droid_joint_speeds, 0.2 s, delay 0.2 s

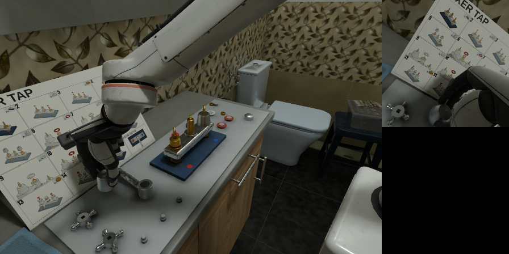R joints -37 28 99 -53 32 61, 635 373 72, 1 1 -100, 100 8 1, 33, tips 21 39 176, 34 93 178, 9 94 178, -14 58 82, -30 58 74. Torso joints 520. Base. Camera 192 515 453, 60 -61 -52, -72 -69 -2

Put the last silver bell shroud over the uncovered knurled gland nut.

[0.16, -0.50, 0.34, 0.05, 0.24, -0.08, 0.87, 0.000, 0.000, 0.000, 0.000, 0.000, 0.000, 0.000, 0.000, 0.000, 0.000, 0.000, 0.000, 0.000, 0.000, 0.000, 0.000, 0.000, 0.000, 0.00]
